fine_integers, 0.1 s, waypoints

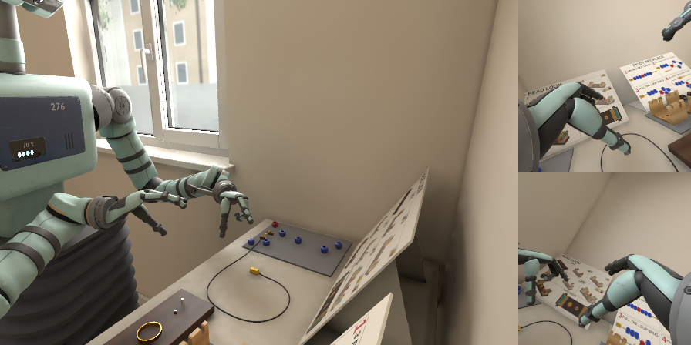R 357 8 1001, 78 34 -53, 60 -14 79, 81, tips 13 -10 103, 18 89 104, 3 90 105. L 459 106 943, 25 -70 -67, -79 25 -56, 61, tips 13 11 103, 13 -89 104, 5 -36 65. Base. Camera 658 -462 1242, -24 93 -27, 97 24 0
35712,782,100061,17116,17733,12580,8060,1268,-1041,10328,1781,8905,10425,341,8968,10526,45896,10626,94318,13927,-23614,12003,6062,1283,1054,10324,1327,-8887,10393,494,-3648,6492,0,0,0

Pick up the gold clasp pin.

35705,791,100062,17119,17736,12578,8060,1258,-1031,10331,1581,8905,10425,341,7318,10276,45839,10675,94280,13931,-23605,11993,6075,1267,1027,10333,1310,-8911,10419,549,-3699,6195,28,-70,13
